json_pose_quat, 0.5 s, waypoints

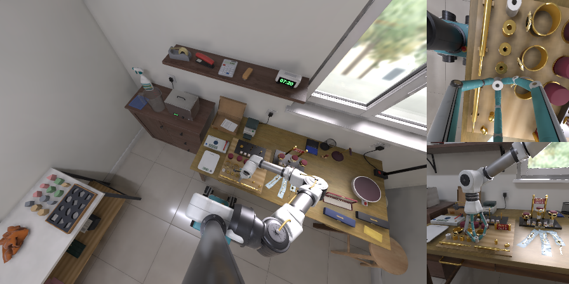R 347 -109 30, 0 0 -100, 94 -33 0, 18, tips 0 -16 198, 13 8 199, -13 8 198. Base. Camera 33 16 1256, 39 17 -91, 38 -92 0
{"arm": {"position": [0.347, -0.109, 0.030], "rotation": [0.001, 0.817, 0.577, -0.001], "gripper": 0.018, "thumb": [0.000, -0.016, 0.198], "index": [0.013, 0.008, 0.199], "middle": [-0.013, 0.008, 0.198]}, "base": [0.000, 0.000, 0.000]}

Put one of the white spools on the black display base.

{"arm": {"position": [0.405, -0.128, 0.084], "gripper": 0.004, "thumb": [0.000, 0.004, 0.191], "index": [-0.012, -0.007, 0.187], "middle": [0.012, -0.008, 0.187]}}
